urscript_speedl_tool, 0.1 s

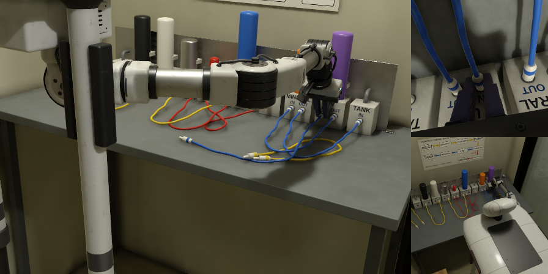R 357 431 1354, 25 87 43, -87 1 50, 12. Base. Camera 479, 1 36 93, 100 -4 0

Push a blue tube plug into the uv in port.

speedl(in_tool([0.000, 0.000, 0.000, 0.00, 0.00, 0.00]), a=5)
rq_move(198)
set_base([0.000, 0.000, 0.00])
